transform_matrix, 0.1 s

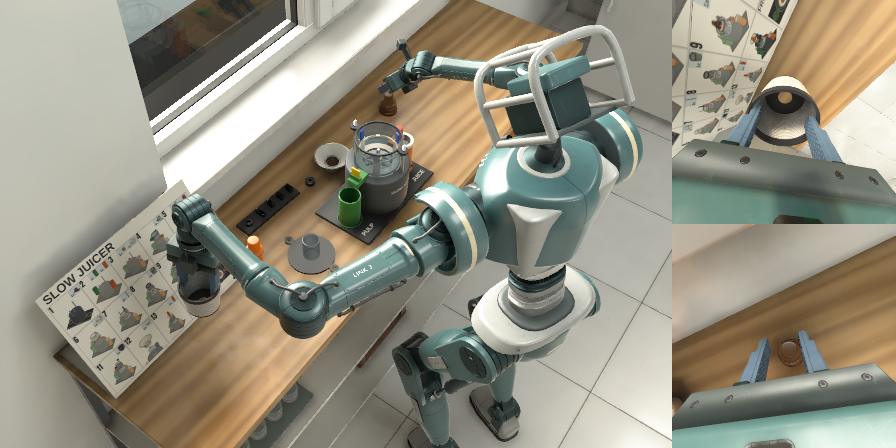R 739 -166 878, 64 6 -76, 10 -99 1, 40. L 321 640 998, -7 12 -99, -80 -60 -2, 62. Base. Camera -565 865 2271, 53 -34 -78, -55 -84 0
right matrix: 0.758 0.105 0.644 0.739 0.086 -0.994 0.061 -0.166 0.647 0.010 -0.763 0.878; gripper: 0.040
left matrix: 0.600 -0.796 -0.073 0.321 -0.787 -0.605 0.122 0.640 -0.141 -0.016 -0.990 0.998; gripper: 0.062
base: 0.000 0.000 0.000

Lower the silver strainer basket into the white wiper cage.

right matrix: 0.758 0.105 0.644 0.739 0.086 -0.994 0.061 -0.166 0.647 0.009 -0.762 0.878
left matrix: 0.733 -0.673 -0.096 0.349 -0.666 -0.740 0.099 0.582 -0.137 -0.008 -0.991 1.035; gripper: 0.065
